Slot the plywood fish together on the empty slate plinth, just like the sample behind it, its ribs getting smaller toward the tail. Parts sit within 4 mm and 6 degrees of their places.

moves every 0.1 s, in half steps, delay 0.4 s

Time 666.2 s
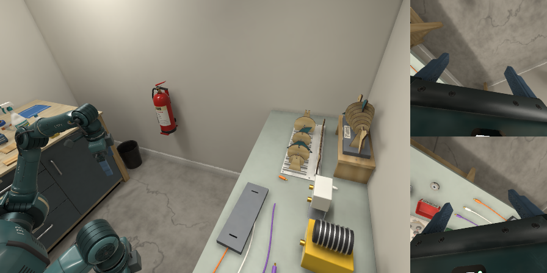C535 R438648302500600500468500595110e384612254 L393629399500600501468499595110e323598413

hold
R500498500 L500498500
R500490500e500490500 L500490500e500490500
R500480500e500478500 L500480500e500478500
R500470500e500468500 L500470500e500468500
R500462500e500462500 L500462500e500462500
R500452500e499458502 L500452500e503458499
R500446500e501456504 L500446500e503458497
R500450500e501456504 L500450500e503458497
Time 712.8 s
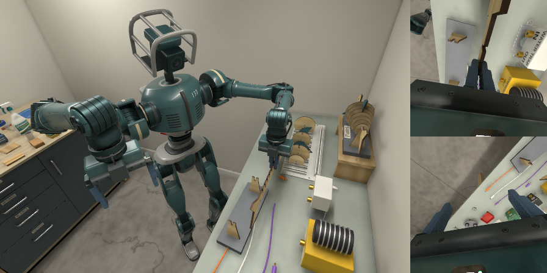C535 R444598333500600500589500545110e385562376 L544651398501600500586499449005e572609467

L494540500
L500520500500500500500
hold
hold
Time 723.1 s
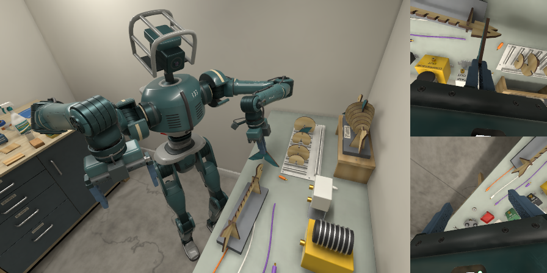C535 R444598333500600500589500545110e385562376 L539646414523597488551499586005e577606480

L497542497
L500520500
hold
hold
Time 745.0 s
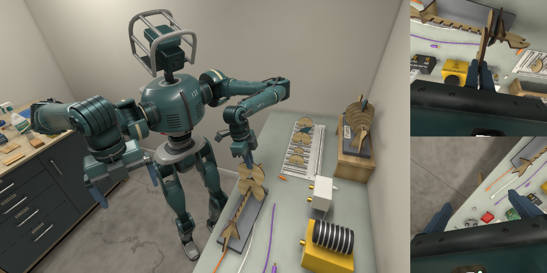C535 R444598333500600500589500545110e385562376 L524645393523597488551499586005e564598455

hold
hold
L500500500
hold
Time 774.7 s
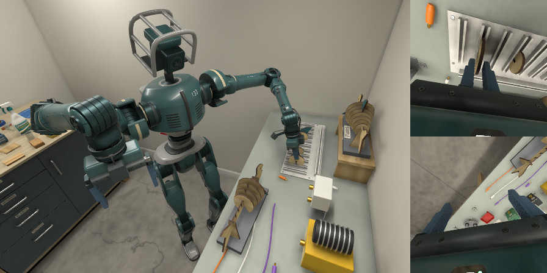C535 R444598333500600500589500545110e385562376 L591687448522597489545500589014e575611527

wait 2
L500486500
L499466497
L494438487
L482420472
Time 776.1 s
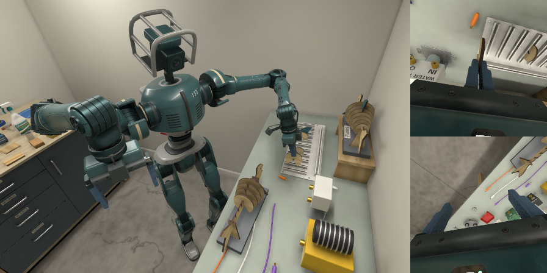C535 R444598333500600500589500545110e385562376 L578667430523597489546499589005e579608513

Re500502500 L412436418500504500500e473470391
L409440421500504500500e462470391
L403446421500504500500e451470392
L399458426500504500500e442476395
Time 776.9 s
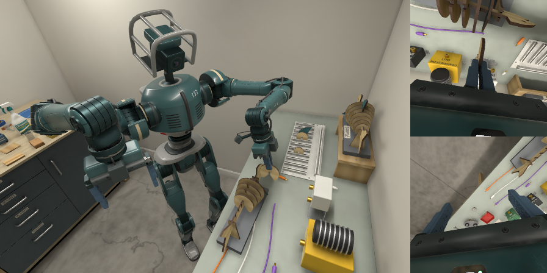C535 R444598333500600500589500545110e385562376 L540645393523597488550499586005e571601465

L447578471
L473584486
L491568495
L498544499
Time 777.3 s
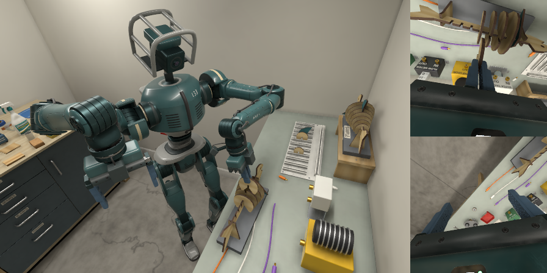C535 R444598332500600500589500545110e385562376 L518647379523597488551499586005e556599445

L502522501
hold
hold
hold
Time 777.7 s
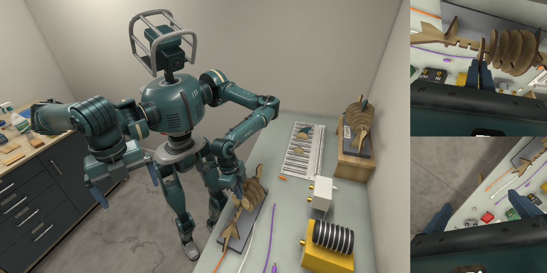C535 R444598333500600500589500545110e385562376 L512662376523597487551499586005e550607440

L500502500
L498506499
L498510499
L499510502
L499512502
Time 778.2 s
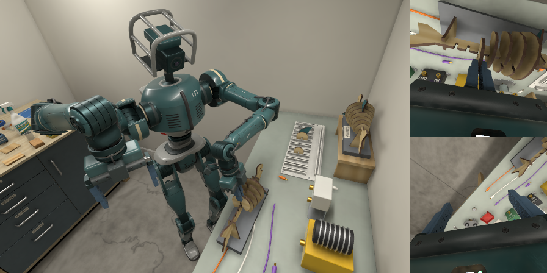C535 R444598333500600500589500545110e385562376 L513664376523597487551499586005e550609440

L500512500
L500510500
L500510500
L500510500
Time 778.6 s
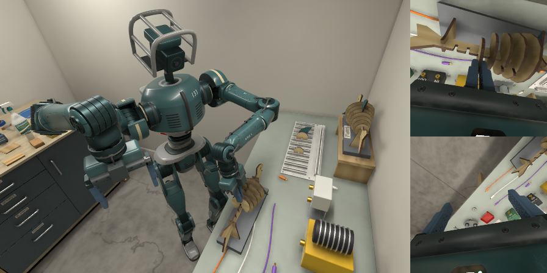C535 R444598333500600500589500545110e385562376 L512666376523597487551499586005e550610440

L500512500
L500512500
L500512500
L500510500
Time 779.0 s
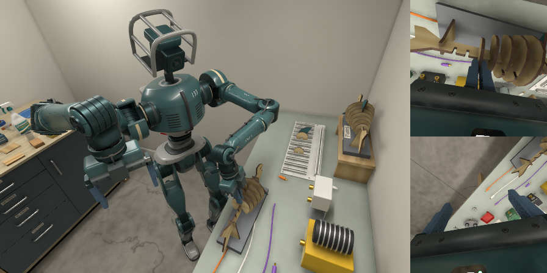C535 R444598333500600500589500545110e385562376 L512668376523597487551499586005e550611440

L500510500
L500508500
hold
hold
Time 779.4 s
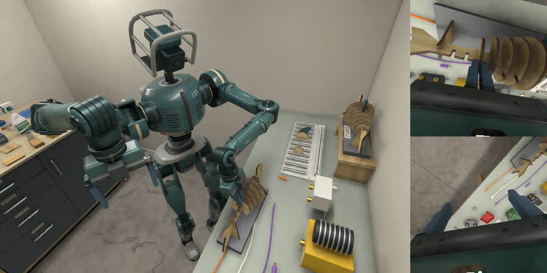C535 R444598333500600500589500545110e385562376 L512671376523597487551499586005e550613440

L500500500502502501512
hold
L501498498500500500500
hold
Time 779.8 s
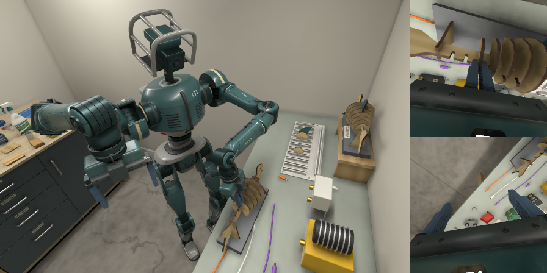C535 R444598333500600500589500545110e385562376 L512672376523597487551499586005e550613440

hold
hold
hold
hold
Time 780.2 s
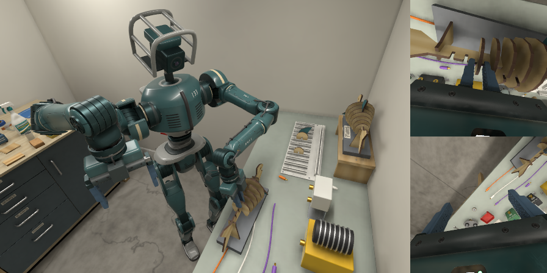C535 R444598333500600500589500545110e385562376 L512672376523597487552499586017e550613440

L500484500e502488501
L501464503500500500507e503474499
L507432505e508462503
L516408510e518454510
L536392519e529446525
L554392532e541448540
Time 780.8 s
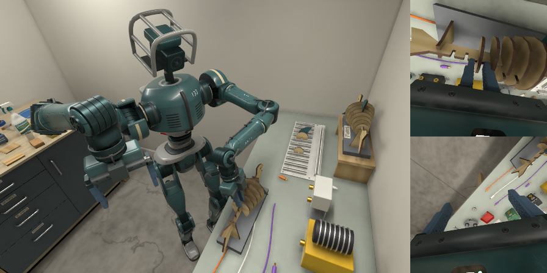C535 R444598333500600500589500545110e385562376 L513669376523597487552499586017e550613440

L577404546e552454557
L591424560e561466574
L601448568500498500500e564480588
L607464576e563492598
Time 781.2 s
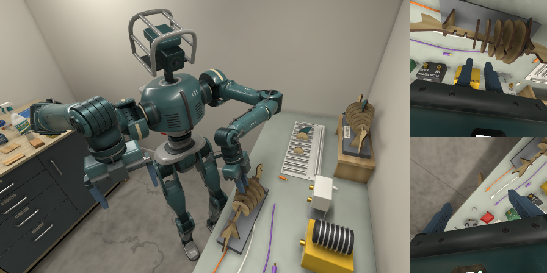C535 R444598332500600500589500545110e385562376 L518650379523597487552499586024e554603443

L607480580502498501500e556502605
L604492583502498501500e548508610
L599510586500496500500e539514613
L596530589
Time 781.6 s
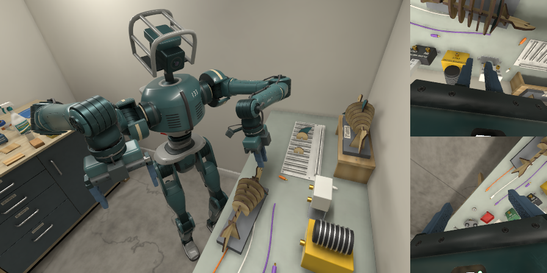C535 R444598333501600500589500545110e385562376 L538635392523597487551500586024e566595458

L590550589
L584564587503498499500
L578572587503496499500
L573572587
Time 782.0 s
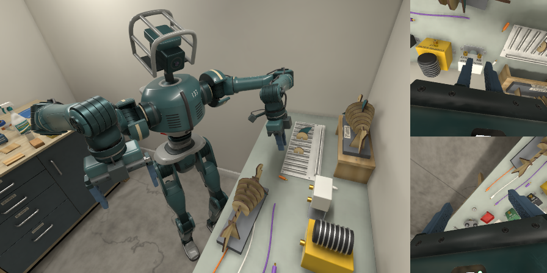C535 R444598333501600500589500545110e385562376 L560635410522597487550500587024e577597482

L574570592500498500500
L572562595500498500500
L572544604
L571528610500498500500
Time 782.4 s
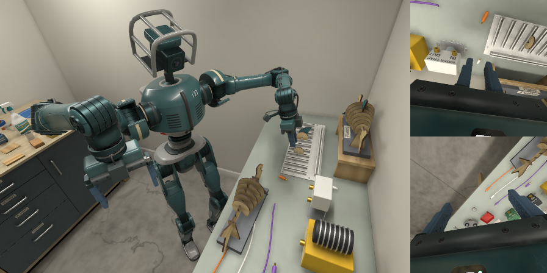C535 R444598333501600500589500545110e385562376 L577648429522597488548500588024e579604506

L570514616500496500500
L568510619
L562512619
Re498500499 L558520618e449492567
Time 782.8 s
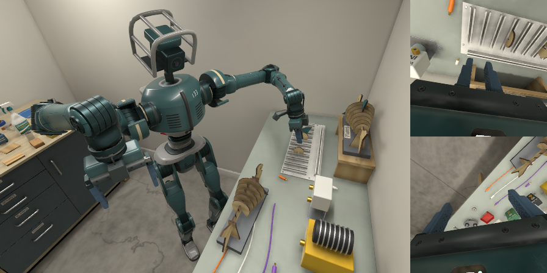C535 R444598333501600500589500545110e385562376 L593660450522597488547500588024e574607529

L552534618e453496555
L547548608501498498500
L533564586
L519570553
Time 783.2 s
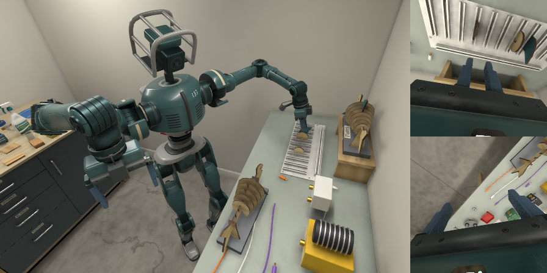C535 R444598333501600500589500545110e385562376 L607663475522597488546501589024e564604548

L510560525
L504540506
L498520499
hold
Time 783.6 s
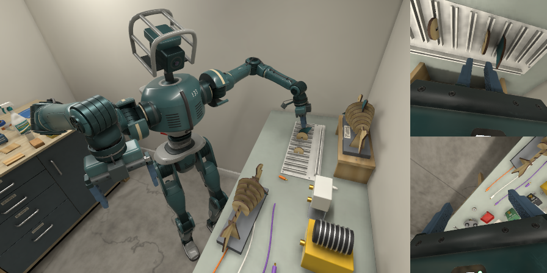C535 R444598333500600500589500545110e385562375 L616675495522597488545501589024e555603557

hold
hold
L501512498
L501524498500500500492
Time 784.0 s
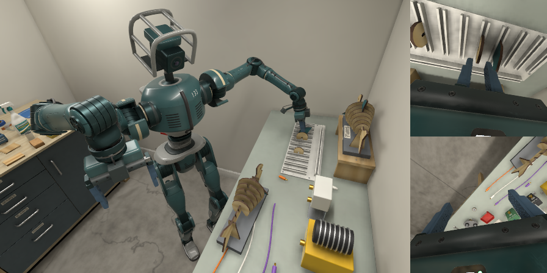C535 R444598333500600500589500545110e385562375 L616682497522597488545500589024e556603556

L502530501
L500528500
L500518500
L500506500
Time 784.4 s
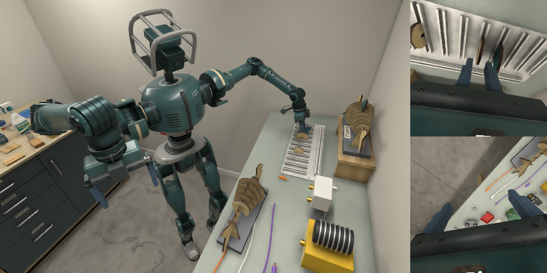C535 R444598333500600500589500545110e385562375 L616684497522597488545500589023e556603556

hold
L500500500500500500484
hold
hold
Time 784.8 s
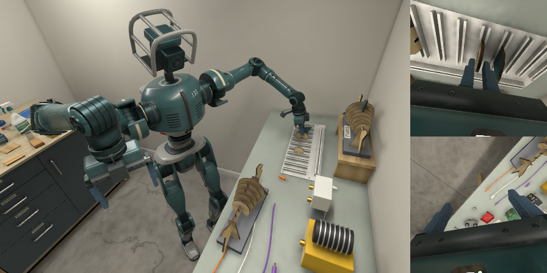C535 R444598333500600500589500545110e385562375 L617688497522597488545500589016e558603554

hold
hold
hold
L500486500
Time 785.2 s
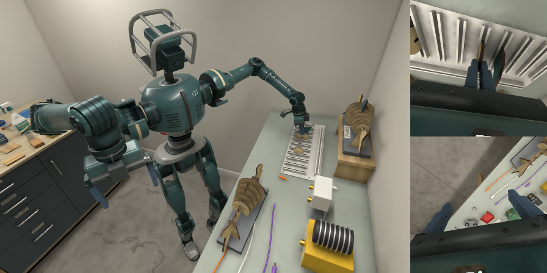C535 R444598333500600500589500545110e385562375 L617689497522597488545500589006e558603554

L499466497
L494440487
L489424471e493506508
L476430441
L465444411499500502500
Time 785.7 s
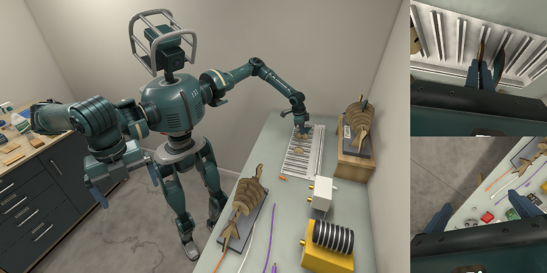C535 R444598333500600500589500545110e385562375 L617688497522597488545500589005e558603554

L454468390
L446484381500502500500
L441488379
L438484381
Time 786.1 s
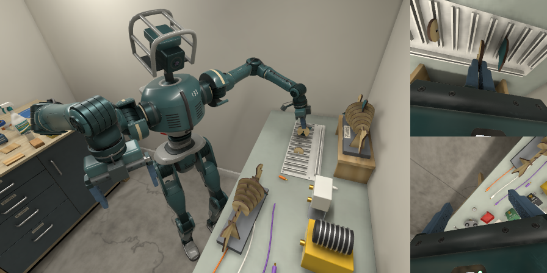C535 R444598333500600500589500545110e385562375 L614673490523597488545500589005e557603556

L436478386499502502500
L433472389
L430464391498504499500e538502405
L427462394e533492399
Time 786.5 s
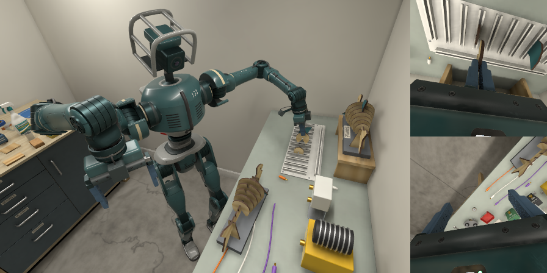C535 R444598333500600500589500545110e385562375 L603668466522597489546500589005e567605544

L426460398e524492390
L421460398500502500500e519492386
L418460401
L417462405499504502500
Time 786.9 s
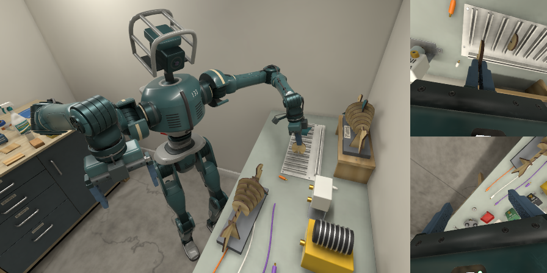C535 R444598333500600500589500545110e385562375 L588662442522597488547500588005e576607525

L412464406
L409468409500502500500e478482382
L404472411500502500500e468478385
L402476412
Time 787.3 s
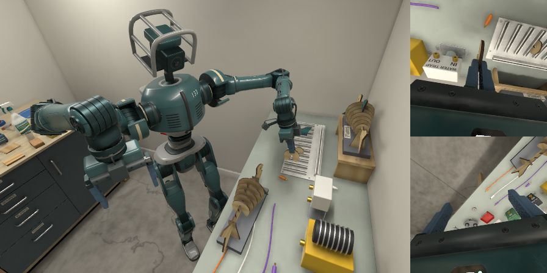C535 R444598333500600500589500545110e385562375 L574654423523597488548500588005e580605501

L399486414498502499500
L396492417498504499500
L394504420e428494398
L393514424e424498410
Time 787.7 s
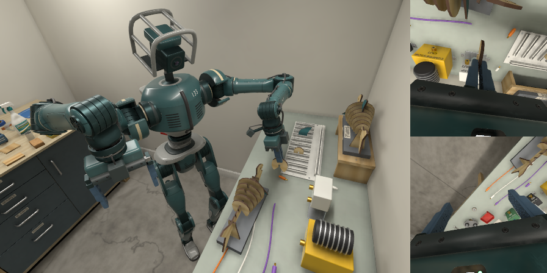C535 R444598333500600500589500545110e385562375 L552646401522597488550499587005e575601475

L397534432e422512420
L408552442e425522431
L437568461
L465574479
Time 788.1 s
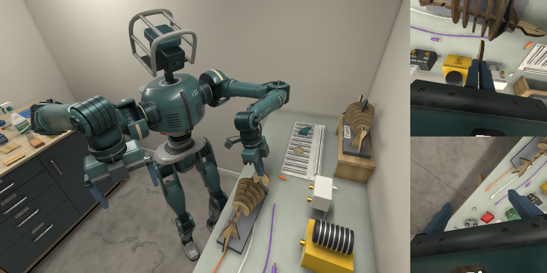C535 R444598333500600500589500545110e385562375 L530645384523597487551499586005e562600452

L488562492
L497540497
L500520500
hold
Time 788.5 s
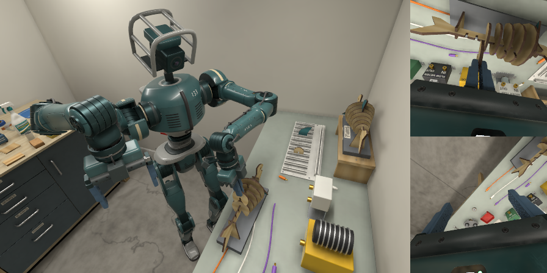C535 R444598333500600500589500545110e385562375 L511654372523596487551499586005e547603437

hold
hold
L500502500
L500506500502500501500
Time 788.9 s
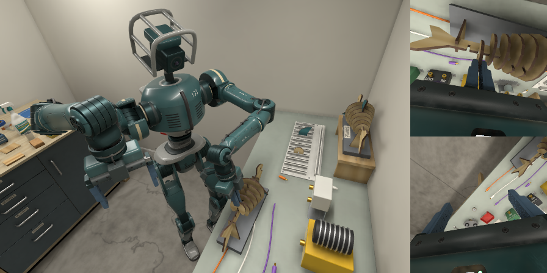C535 R444598333500600500589500545110e385562375 L509664370523596487552500586005e545609436

L500510500
L500512500
L500510500
L500510500
L500510500
